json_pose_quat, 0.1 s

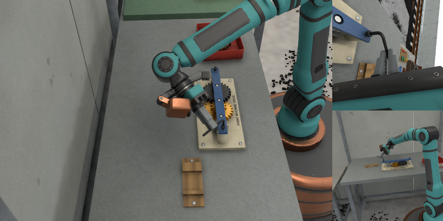R 459 469 125, -67 57 -48, -37 30 88, 5. Camera 469 1197 971, 11 -67 -73, -99 -13 -4
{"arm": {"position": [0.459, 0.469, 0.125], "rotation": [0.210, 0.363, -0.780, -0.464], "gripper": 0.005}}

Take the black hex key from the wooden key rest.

{"arm": {"position": [0.457, 0.472, 0.124], "rotation": [0.224, 0.384, -0.769, -0.459], "gripper": 0.000}}
